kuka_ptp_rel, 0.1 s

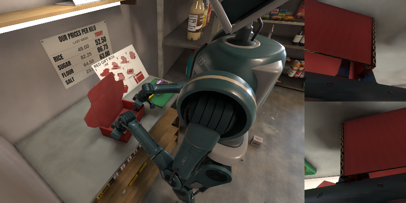R joints 24 9 -45 92 3 -79 39, 507 -45 28, 52 5 -86, -12 99 -2, 9. L joints 6 10 -16 107 0 -80 25, 484 190 37, 53 3 -85, -11 99 -3, 19. Torso joints 479. Base. Camera 51 514 698, 37 -65 -66, -89 -46 -5

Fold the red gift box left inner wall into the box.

R: GRIP(0.0)
L: PTP_REL {A1 0.03, A2 0.09, A3 -0.05, A4 0.11, A5 0.15, A6 -0.17, A7 -0.19}
L: GRIP(9.8)
